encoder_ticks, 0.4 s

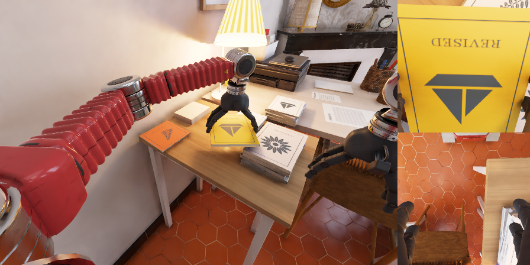R joints 91 21 -70 91 84 -107 -23, 543 -66 134, 0 0 -100, 0 100 0, 126, tips 18 -74 147, 18 74 147, -18 74 147, -18 -74 147. L joints 91 38 -75 74 -98 99 -19, 636 280 92, 1 0 -100, 60 -80 1, 126, tips 18 86 139, 18 -86 139, -18 -86 139, -18 87 138. Torso joints 326. Camera 130 53 475, 64 48 -60, 60 -80 0
3089,2289,1248,3078,3005,826,1791,126,18,-74,147,18,74,147,-18,74,147,-18,-74,147,3087,2483,1200,2892,929,3176,1835,126,18,86,139,18,-86,139,-18,-86,139,-18,87,138,326

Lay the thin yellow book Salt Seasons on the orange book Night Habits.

3088,2289,1248,3079,3005,826,1791,126,18,-74,147,18,74,147,-18,74,147,-18,-74,147,3064,2618,1224,2971,944,3182,1984,126,18,75,144,18,-71,145,-18,-66,147,-18,68,146,326
